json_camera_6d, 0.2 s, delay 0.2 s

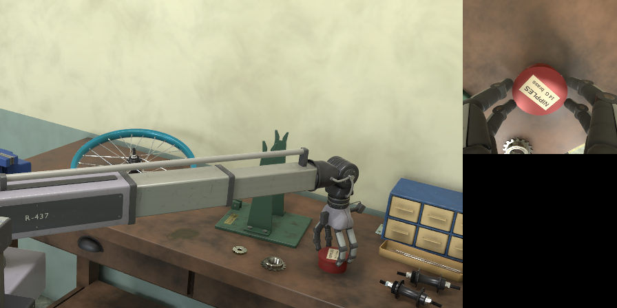R 286 276 1694, -2 93 37, 47 33 -81, 76, tips 18 -46 147, 18 46 147, -18 45 146, -18 -45 147. Camera 831, 10 -94 -33
{"arm": {"position": [0.286, 0.276, 1.694], "rotation": [0.880, -0.160, 0.447, 0.475, 0.333, -0.815], "gripper": 0.076, "thumb": [0.018, -0.046, 0.147], "index": [0.018, 0.046, 0.147], "middle": [-0.018, 0.045, 0.146], "ring": [-0.018, -0.045, 0.147]}}

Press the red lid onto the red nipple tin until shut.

{"arm": {"position": [0.290, 0.276, 1.695], "rotation": [0.880, -0.160, 0.447, 0.475, 0.333, -0.815], "gripper": 0.072, "thumb": [0.018, -0.044, 0.147], "index": [0.018, 0.044, 0.147], "middle": [-0.018, 0.041, 0.146], "ring": [-0.018, -0.043, 0.147]}}
